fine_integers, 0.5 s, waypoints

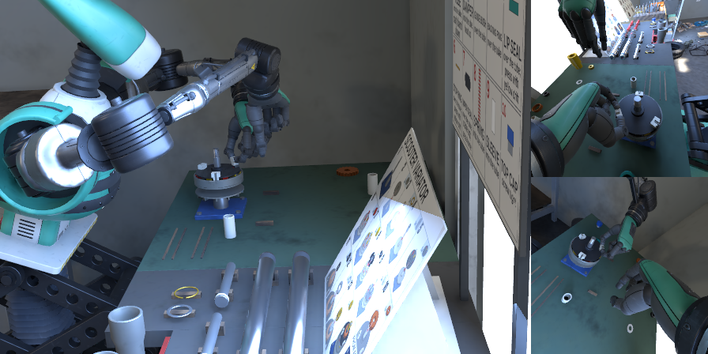R 472 -13 173, 0 -1 -100, 1 100 -1, 8, tips 15 30 124, 15 63 126, 7 44 74, -10 40 66, -22 39 60. L 394 121 100, -36 -26 -90, -54 84 -2, 6, tips 18 -32 106, 18 -61 108, 7 -45 62, -10 -43 56, -22 -42 51. Base. Camera 623 -1530 626, -9 94 -32, 99 7 -7
47151,-1303,17297,104,31368,-83,805,1546,3046,12430,1510,6314,12580,653,4389,7437,-1031,4006,6613,-2173,3877,5983,39355,12144,9978,7538,-25918,2054,580,1758,-3218,10613,1792,-6102,10799,659,-4493,6244,-977,-4321,5581,-2192,-4165,5102,0,0,0

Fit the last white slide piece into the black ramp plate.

47146,-1299,17307,104,31366,-82,779,1555,2993,12428,1491,6302,12577,647,4354,7405,-1036,4002,6606,-2124,3922,5955,39433,12189,9411,7487,-25760,2140,0,1766,-3720,10360,1905,-5461,10447,661,-4496,6236,-986,-4343,5562,-2136,-4100,5114,-5,0,0
